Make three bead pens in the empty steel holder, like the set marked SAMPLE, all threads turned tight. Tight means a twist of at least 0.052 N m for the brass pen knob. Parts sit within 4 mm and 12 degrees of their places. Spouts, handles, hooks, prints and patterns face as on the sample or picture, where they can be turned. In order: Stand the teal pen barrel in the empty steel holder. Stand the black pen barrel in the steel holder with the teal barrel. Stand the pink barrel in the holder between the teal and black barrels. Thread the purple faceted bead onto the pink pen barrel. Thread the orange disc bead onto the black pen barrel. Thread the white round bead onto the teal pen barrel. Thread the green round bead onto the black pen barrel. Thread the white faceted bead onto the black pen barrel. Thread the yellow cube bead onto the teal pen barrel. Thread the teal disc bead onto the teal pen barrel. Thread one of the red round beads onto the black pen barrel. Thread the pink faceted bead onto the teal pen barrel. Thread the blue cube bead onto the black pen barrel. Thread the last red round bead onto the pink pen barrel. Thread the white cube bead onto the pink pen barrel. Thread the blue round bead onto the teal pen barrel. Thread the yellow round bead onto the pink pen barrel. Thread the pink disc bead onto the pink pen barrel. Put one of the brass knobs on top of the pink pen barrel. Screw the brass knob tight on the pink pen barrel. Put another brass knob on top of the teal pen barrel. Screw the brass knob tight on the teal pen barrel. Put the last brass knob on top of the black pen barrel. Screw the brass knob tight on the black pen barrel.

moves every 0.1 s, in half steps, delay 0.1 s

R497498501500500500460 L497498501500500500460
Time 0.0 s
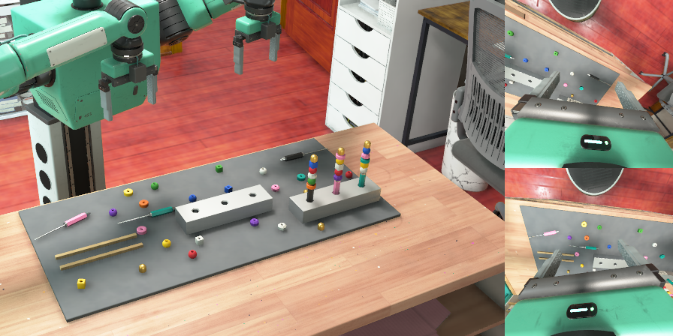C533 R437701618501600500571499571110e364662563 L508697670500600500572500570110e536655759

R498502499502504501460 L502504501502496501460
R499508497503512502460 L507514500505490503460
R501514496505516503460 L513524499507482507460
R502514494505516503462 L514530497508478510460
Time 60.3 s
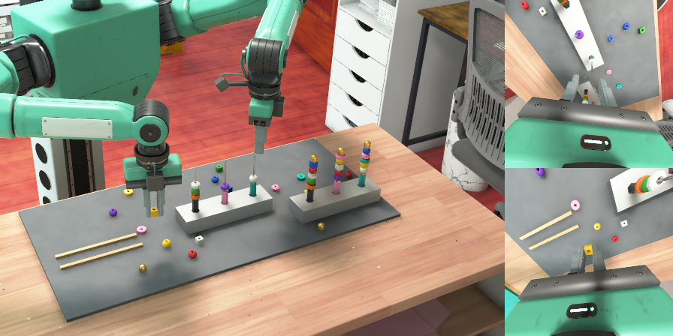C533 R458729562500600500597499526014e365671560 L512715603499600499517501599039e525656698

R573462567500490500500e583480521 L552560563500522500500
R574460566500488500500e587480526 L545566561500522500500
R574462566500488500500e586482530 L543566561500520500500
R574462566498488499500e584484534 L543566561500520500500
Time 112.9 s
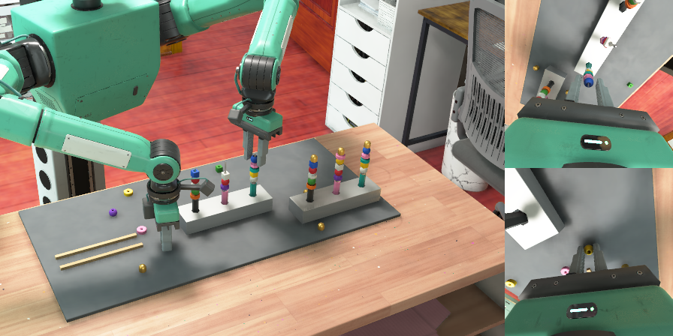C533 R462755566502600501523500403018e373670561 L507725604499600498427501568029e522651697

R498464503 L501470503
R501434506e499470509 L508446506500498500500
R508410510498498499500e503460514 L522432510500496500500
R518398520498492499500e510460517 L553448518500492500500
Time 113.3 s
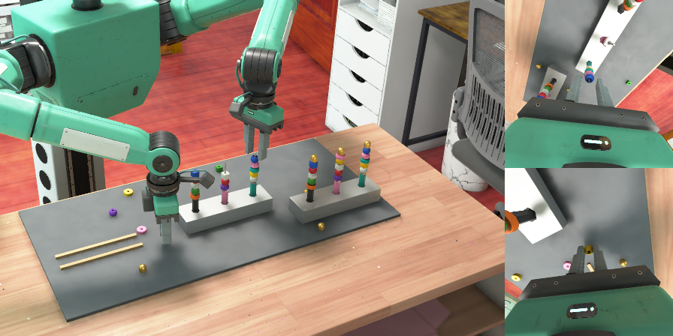C533 R462748566502600501523500403018e371666562 L508719604499600498426501568029e521649698

R527400531500488500500e519464518 L583474524500490500500
R535404537501486503500e532466520 L600490528500488500500
R542408541499484502500e540466523 L601496526500488500500
R548416550500482500500e549466527 L598496527500488500500
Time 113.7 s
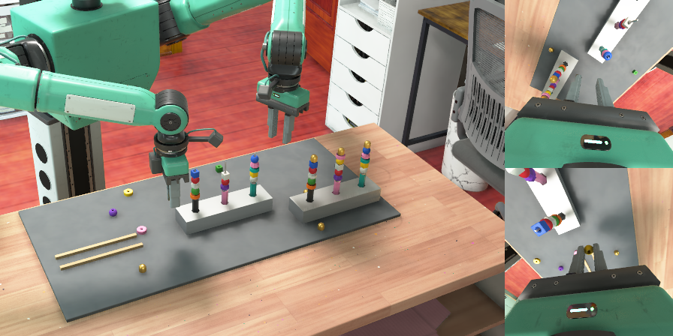C533 R467727571502600500530500405018e374657566 L523712608499600498422501562029e524649703

R554428559500482500500 L591494527499490497500
R563450568500482500500 L577494522499490497500
R567470571500482500500 L561496518500492500500
R562488562500484500500 L542496512
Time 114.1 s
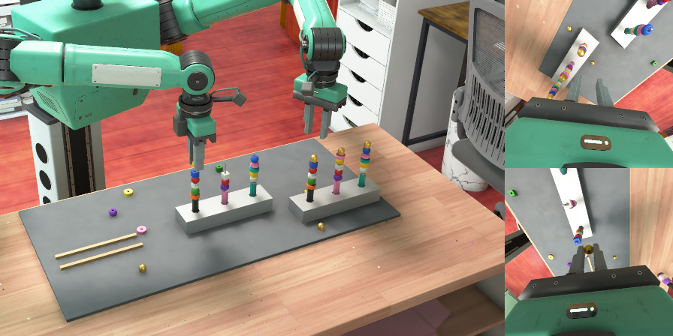C533 R479712583501600500543500410018e385651572 L543711613500600498417501556029e528652707

R551496553500488500500e561500528 L526496508500498500500
R533498537501492498500e543498522 L509496504
R519498525e527502514 L501496503
R508498513500498500500
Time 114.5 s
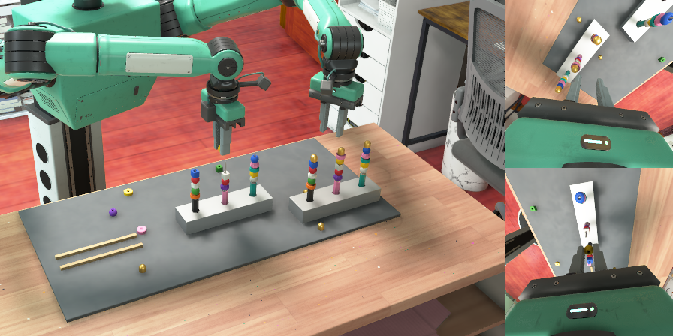C533 R491711595501600501551500414018e398650578 L551711615499600498416500554029e529654708

R501500506500498500500
R499500502
hold
hold
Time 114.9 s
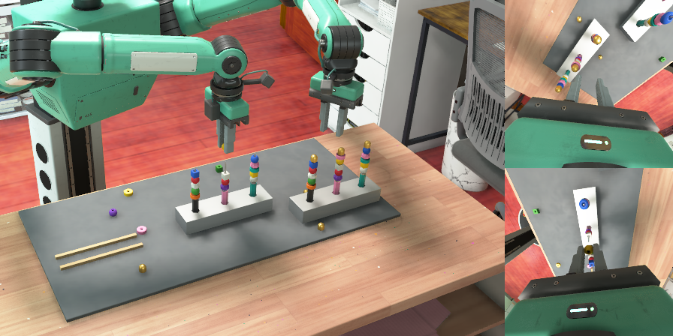C533 R492711596501600501553500415018e400650579 L551711615499600498416501554029e529654708

hold
hold
L497498501
R496498499 L496498499
L494498498
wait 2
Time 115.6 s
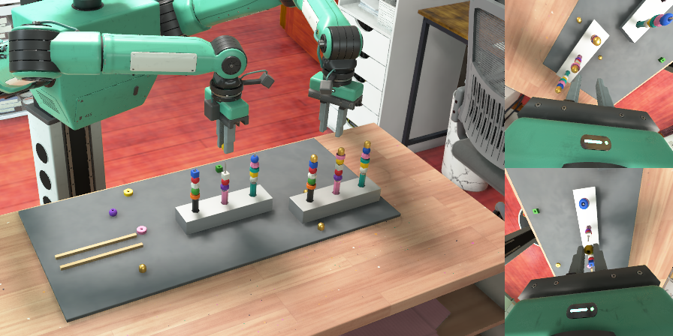C533 R492711596501600501552500415018e399650579 L550711614499600498416501554029e529654707

hold
R498512503
R498526503
R497532501
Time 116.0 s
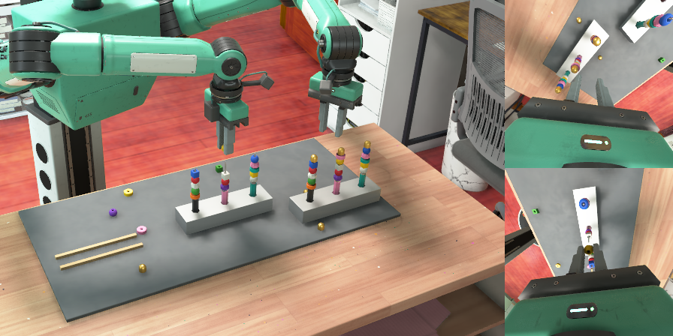C533 R492713596501600501552500415018e399650579 L550711614499600498416501554029e529654707

R497530501
R499528502
R499528502
R497532501
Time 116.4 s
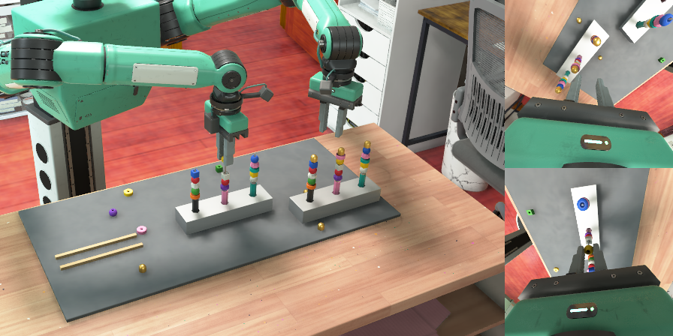C533 R492719596501600501552500415018e400653577 L550711614499600498416501554029e529654707

R497536501
R497526501
R497512501500500500511
hold
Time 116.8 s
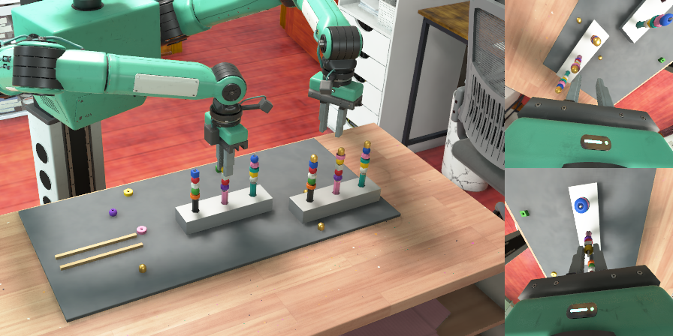C533 R492726596501600501552500415021e401656576 L550711614499600498416501554029e529654707

hold
hold
R497496501 L497498501
R497484501 L495498489
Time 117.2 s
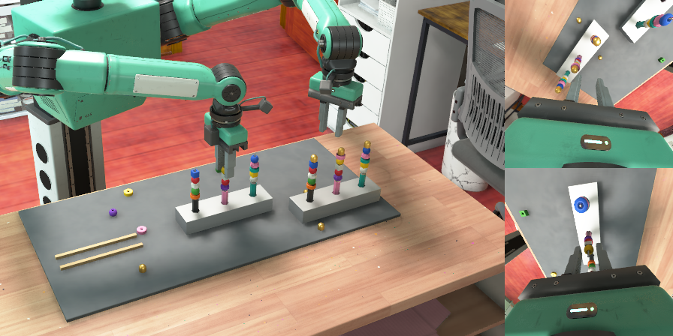C533 R492726596501600501552500415029e401657576 L550711614499600498416501554029e529654707

R494468501 L493498471
R482448495498494499500 L490498444
R461436485498488499510e462474495 L488498423e458524405
R433450473501482498500e438480481 L483500408499498497500
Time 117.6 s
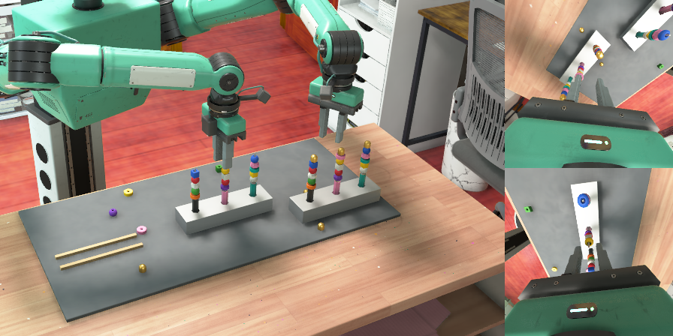C533 R490718595501600500555499416029e399654576 L549711605499600498416500554029e526656700

R410474464502476501500 L483504405499498497500
R401490460500470500500 L485530419
R404500463500468500500 L489560442
R412522468500468500500 L497584473
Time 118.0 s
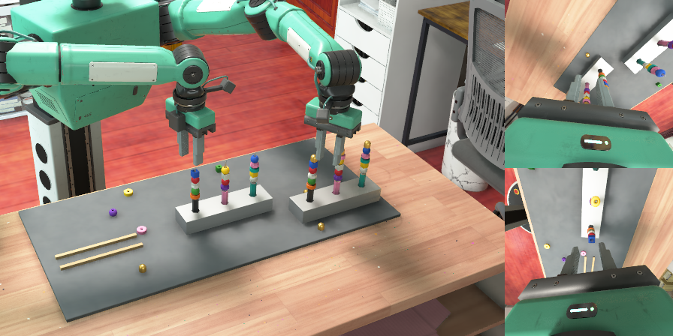C533 R471713587502600500570499429039e381652570 L546715587500600498415500553029e514664678

R422544472499466502500e429534473 L499594497
R439566479499466502500e448540476 L503596507
R453582484499468502500e464546478 L501594506
R459592486501470503500e476550478 L498582503
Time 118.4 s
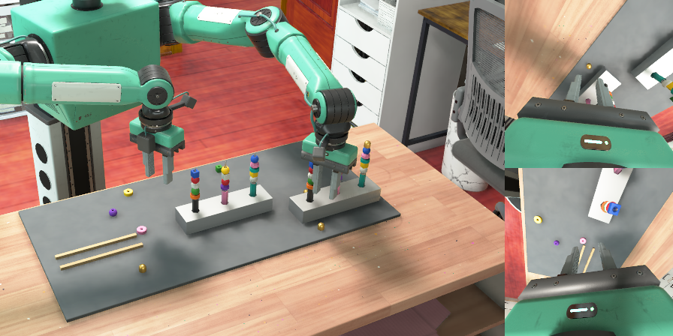C533 R456724581502600500586498448039e365659564 L546736584500600498415501553029e515674675

R465590488502472501500e481548482 L498562503
R471576492500476500500 L499540504
R476562496498482499500 L501524506
R485540497498488499500 L498512506
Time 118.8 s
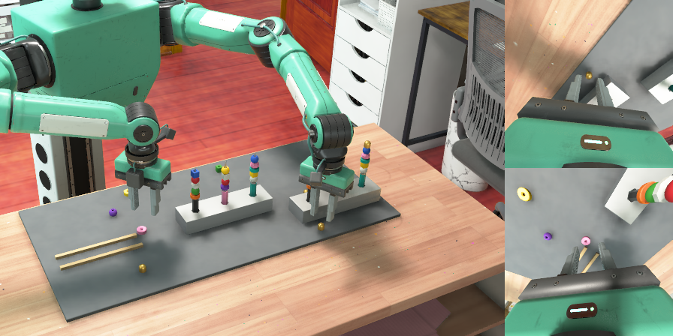C533 R449743578501600501594499466039e359668560 L546748584500600498415501553029e517681675

R490526498500492500500
R494512501 L499500504
R497504501
hold
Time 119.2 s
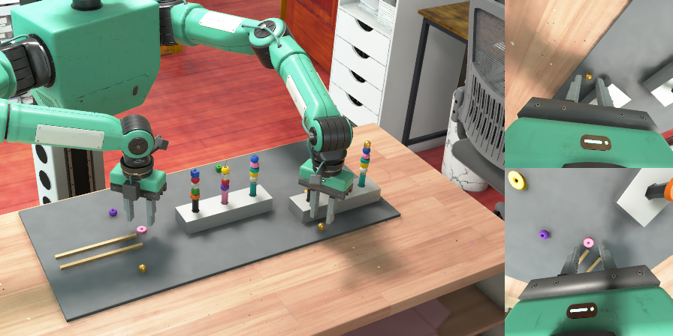C533 R447748577502600501596499471039e357672559 L546750584500600498415501553029e517682675

R501498503
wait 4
R501498506 L501498506
hold
R502498504
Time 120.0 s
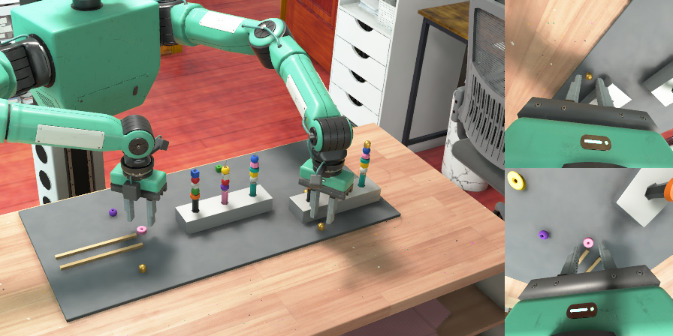C533 R447748577501600501595499470039e357672559 L546750584500600498415501553029e517682675

hold
hold
L498498506
R499504504500498500497
R499514504
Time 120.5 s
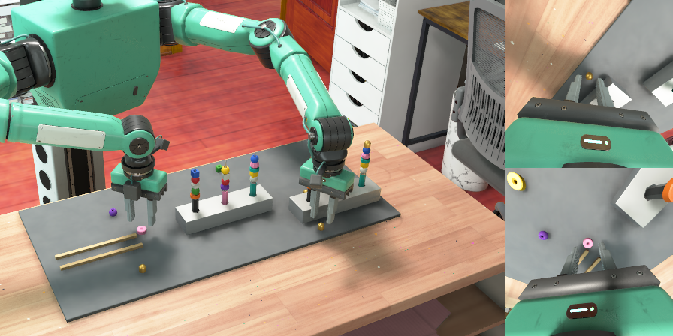C533 R447748577501600501596499470039e357672559 L546750584500600498415501553029e517682675

R499522504499500502497
R498526503
R501522503
R501516503
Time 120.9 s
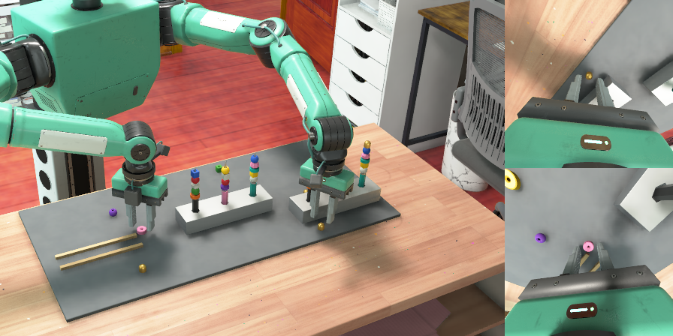C533 R447753577501600500596500471033e359674559 L546750585500600498415501553029e517681675

R499508504
R499502504
R501500503500500500497
hold
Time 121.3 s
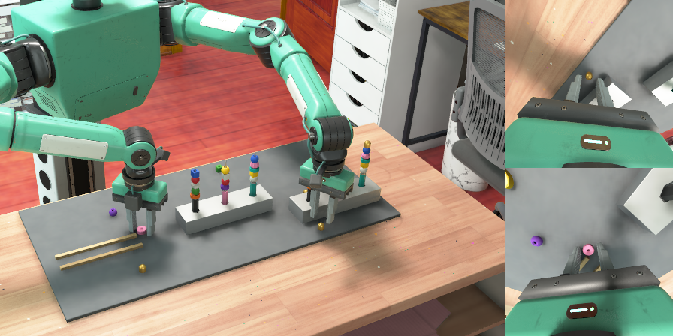C533 R447756578501600500596499471033e359675558 L546750585500600498415501553029e517681675

R499498502500500500497
hold
R499496504498500499497
Re506494502
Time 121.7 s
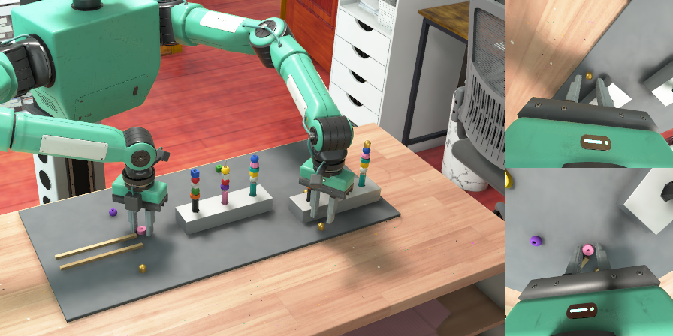C533 R447756577501600501596500471027e359676558 L546750585500600498415501553029e517681675

R501498503500500500497
hold
R499498502500500500497
hold
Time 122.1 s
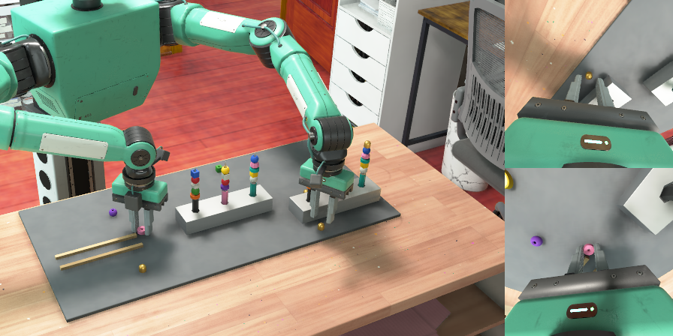C533 R447756578501600500596499471021e359675559 L546750585500600498415501553029e517682675

hold
R499496504500500500497
R499486504
R502470504
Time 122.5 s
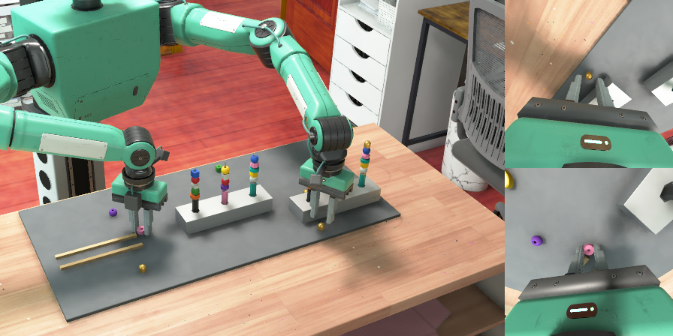C533 R447755578501600500596499471020e359675559 L546750585500600498415501553029e517682675

R510444507
R519422511500498500500
R530412516e528462512
R541410519500498500500e536456515
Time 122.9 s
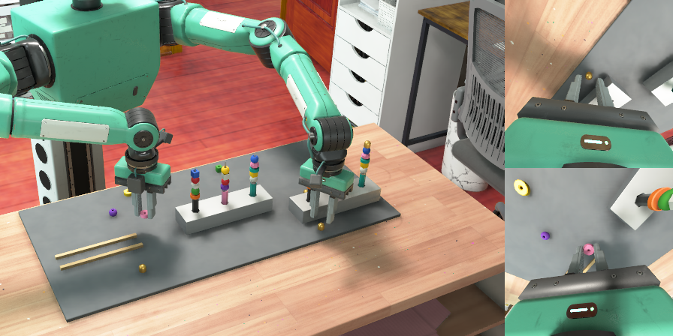C533 R450742579501600501596499472020e359671560 L546750585500600498415501553029e517682675

R544408521500496500500
R544410521
R548416521500496500500
R557422527
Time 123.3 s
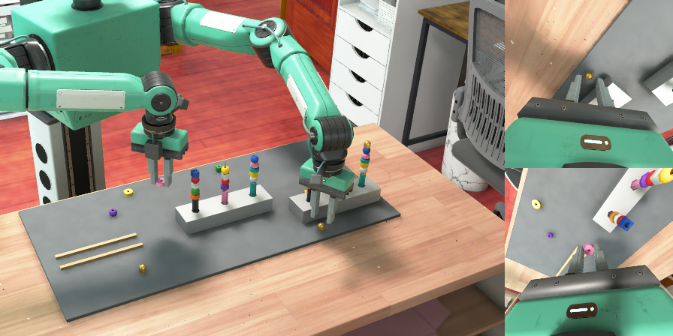C533 R459723583501600501597499474020e366662563 L546750585500600498415501553029e517682675

R569438533500496500500e575468528
R580456536
R586474538498498499500
R586488538498496499500
